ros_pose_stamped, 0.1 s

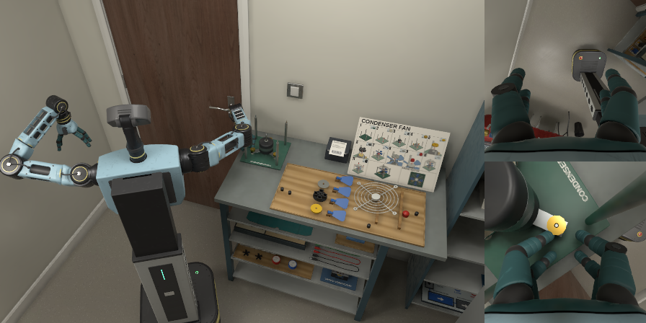R 451 -510 37, -38 -18 -91, -42 91 0, 29, tips 18 -23 131, 19 22 131, -19 23 131, -19 -22 131. L 339 322 313, 0 0 -100, 0 -100 0, 112, tips 19 66 131, 19 -66 131, -19 -66 131, -19 66 131. Base. Camera -1145 -244 1457, 72 -10 -69, -18 -98 -4
right_pose: {position: {x: 0.4509, y: -0.5098, z: 0.0375}, orientation: {x: 0.211, y: -0.953, z: 0.049, w: 0.210}}
right_gripper: {position: 0.0293}
right_thumb: {thumb_x: 0.0182, thumb_y: -0.0231, thumb_z: 0.1311}
right_index: {index_x: 0.0186, index_y: 0.0224, index_z: 0.1307}
right_middle: {middle_x: -0.0186, middle_y: 0.0225, middle_z: 0.1311}
right_ring: {ring_x: -0.0186, ring_y: -0.0221, ring_z: 0.1308}
left_pose: {position: {x: 0.3394, y: 0.3220, z: 0.3134}, orientation: {x: -1.000, y: 0.000, z: 0.001, w: 0.000}}
left_gripper: {position: 0.1117}
left_thumb: {thumb_x: 0.0186, thumb_y: 0.0661, thumb_z: 0.1311}
left_index: {index_x: 0.0186, index_y: -0.0661, index_z: 0.1310}
left_middle: {middle_x: -0.0186, middle_y: -0.0661, middle_z: 0.1310}
left_ring: {ring_x: -0.0186, ring_y: 0.0661, ring_z: 0.1310}
base: {forward: 0.0000, left: 0.0000, turn_left: 0.000}

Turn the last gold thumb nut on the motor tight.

right_pose: {position: {x: 0.4379, y: -0.5213, z: 0.0364}, orientation: {x: 0.209, y: -0.953, z: 0.047, w: 0.212}}
right_gripper: {position: 0.0285}
right_thumb: {thumb_x: 0.0187, thumb_y: -0.0221, thumb_z: 0.1312}
right_index: {index_x: 0.0186, index_y: 0.0225, index_z: 0.1306}
right_middle: {middle_x: -0.0186, middle_y: 0.0226, middle_z: 0.1311}
right_ring: {ring_x: -0.0186, ring_y: -0.0222, ring_z: 0.1311}
left_pose: {position: {x: 0.3394, y: 0.3218, z: 0.3134}, orientation: {x: -1.000, y: 0.000, z: 0.001, w: 0.000}}
base: {forward: 0.0001, left: 0.0000, turn_left: 0.001}
